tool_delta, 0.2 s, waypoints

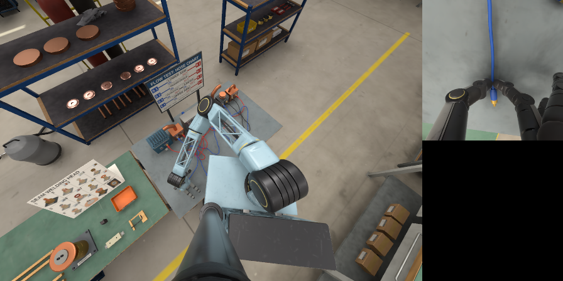R -206 1149 109, 1 100 1, 77 0 -64, 0, tips 0 -12 177, 30 122 159, 0 11 179, -30 119 162. Base. Head 5 68. Camera 1174, 0 92 38, 100 0 0

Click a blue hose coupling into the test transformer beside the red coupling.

R504501484500500500500t500524488i500493506m500466480r500493505 B500500500 E499500
